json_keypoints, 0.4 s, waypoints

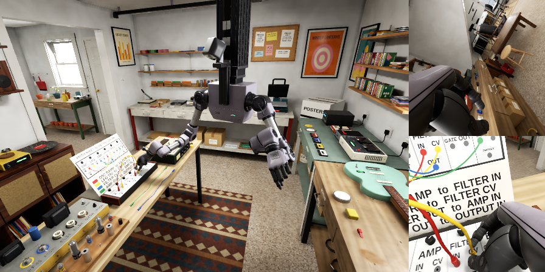R 490 -505 908, 64 4 -76, -19 -96 -21, 2, tips 11 34 124, 21 59 126, 5 44 65, -12 42 58, -27 39 52. L 487 497 1170, 12 50 -86, -93 -24 -27, 7, tips 15 -31 124, 22 -62 126, 5 -44 74, -11 -40 66, -27 -38 60. Base. Camera 1214 646 1678, -74 -55 -38, -58 81 -3
{"right": {"points": [412.6, -509.3, 999.7, 492.0, -494.3, 910.2, 487.7, -515.8, 905.6], "thumb": [11.3, 33.9, 124.0], "index": [21.5, 58.6, 125.5], "middle": [5.0, 44.0, 65.5], "ring": [-11.7, 42.1, 57.9], "little": [-27.5, 39.1, 52.5]}, "left": {"points": [472.7, 436.7, 1272.8, 474.4, 493.9, 1166.4, 499.6, 500.4, 1173.7], "thumb": [15.4, -30.9, 124.5], "index": [21.8, -62.1, 125.8], "middle": [5.0, -43.8, 74.0], "ring": [-11.3, -40.4, 66.0], "little": [-27.1, -37.8, 59.6]}, "base": [0.0, 0.0, 0.000]}

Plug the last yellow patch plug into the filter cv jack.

{"right": {"points": [412.5, -509.2, 999.3, 491.7, -495.4, 909.7, 487.8, -514.6, 905.5], "thumb": [14.9, 36.5, 124.0], "index": [21.0, 55.3, 125.5], "middle": [5.0, 43.7, 73.7], "ring": [-11.6, 40.1, 66.4], "little": [-27.3, 37.4, 59.1]}, "left": {"points": [472.8, 436.7, 1272.6, 474.7, 493.9, 1166.3, 499.3, 500.2, 1173.5], "thumb": [15.4, -31.0, 124.5], "index": [21.5, -61.3, 125.0], "middle": [5.0, -43.8, 74.1], "ring": [-11.4, -40.6, 66.0], "little": [-27.3, -37.7, 59.0]}, "base": [0.1, 0.0, 0.000]}
